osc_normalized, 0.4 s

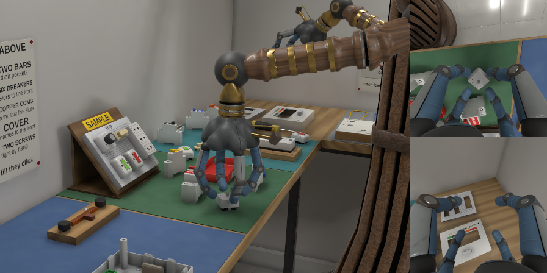R 525 -234 232, 72 1 -69, -48 -71 -51, 109, tips 0 -64 179, 64 0 179, 0 65 179, -64 0 179. L 92 612 46, 0 0 -100, -86 51 0, 55, tips 0 38 179, 37 0 179, 0 -37 179, -37 0 179. Camera -685 1543 526, 65 -71 -28, -73 -68 3

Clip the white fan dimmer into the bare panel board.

[0.000, 0.000, 0.000, 0.000, 0.000, 0.000, -0.12, 0.000, 0.000, 0.000, 0.000, 0.000, 0.000, 0.000, 0.000, 0.000, 0.000, 0.000, 0.000, 0.001, -0.004, -0.059, 0.000, 0.000, 0.000, 0.48, 0.000, -0.024, -0.005, -0.027, 0.000, -0.007, 0.000, 0.024, -0.008, 0.024, 0.000, -0.007]
